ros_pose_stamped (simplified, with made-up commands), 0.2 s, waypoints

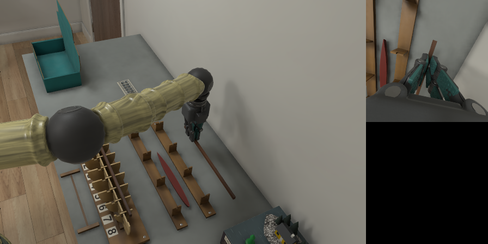R 964 -344 78, 1 0 -100, 98 -18 1, 7. Camera 374 -966 948, 47 55 -69, 80 -59 8
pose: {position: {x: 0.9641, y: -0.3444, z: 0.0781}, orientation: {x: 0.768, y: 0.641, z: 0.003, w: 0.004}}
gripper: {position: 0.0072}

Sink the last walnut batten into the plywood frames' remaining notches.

pose: {position: {x: 0.9456, y: -0.3373, z: 0.1235}, orientation: {x: 0.768, y: 0.641, z: 0.001, w: 0.003}}
gripper: {position: 0.0000}
